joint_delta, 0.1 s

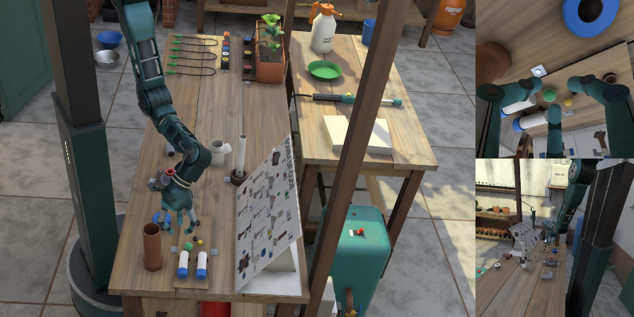R joints 85 17 73 -41 -86 -83, 39 -432 69, -1 -14 -99, 100 4 -2, 37, tips 0 -27 153, 23 13 153, -23 13 152. Torso joints 792. Base. Camera -384 -1398 1253, 41 64 -65, 87 -48 7

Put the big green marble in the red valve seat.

R512571380511486489501t500500500i500500500m500500500 B500500500
